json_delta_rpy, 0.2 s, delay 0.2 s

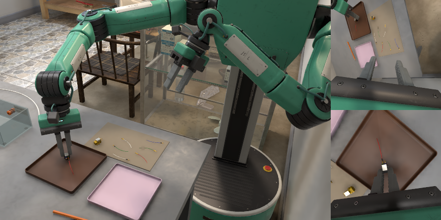R 685 -478 28, 19 16 -97, 65 -76 0, 10. L 485 -211 205, 37 -34 -86, -71 50 -50, 45. Camera 1241 -13 643, -80 -23 -56, -31 95 5

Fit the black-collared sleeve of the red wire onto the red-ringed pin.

{"right": {"position": {"x": -0.2, "y": 0.0, "z": -2.8}, "grip": 0.00}}
